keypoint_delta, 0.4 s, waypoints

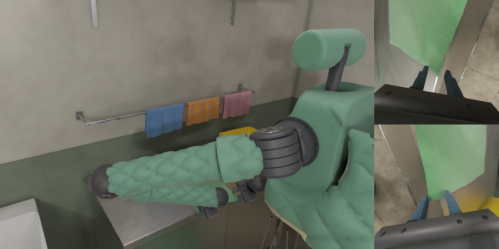R 288 934 1210, -33 79 52, -43 -62 66, 40. L 87 932 1092, -33 79 52, 42 62 -66, 40. Base. Camera 948, 1 40 92, 100 -3 0

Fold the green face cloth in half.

R501504500 L501501501 B500500500
